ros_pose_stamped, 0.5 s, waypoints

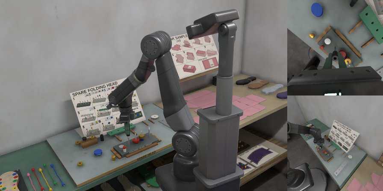R 403 173 933, 0 0 -100, 87 -48 0, 18. Base. Camera -876 551 1699, 86 -33 -39, -38 -92 -7
pose: {position: {x: 0.4029, y: 0.1731, z: 0.9325}, orientation: {x: 0.861, y: 0.508, z: 0.001, w: 0.000}}
gripper: {position: 0.0176}
base: {forward: 0.0000, left: 0.0000, turn_left: 0.000}

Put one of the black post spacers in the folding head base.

pose: {position: {x: 0.4031, y: 0.1731, z: 0.9165}, orientation: {x: 0.861, y: 0.508, z: 0.001, w: 0.000}}
gripper: {position: 0.0001}
base: {forward: 0.0002, left: -0.0001, turn_left: 0.000}
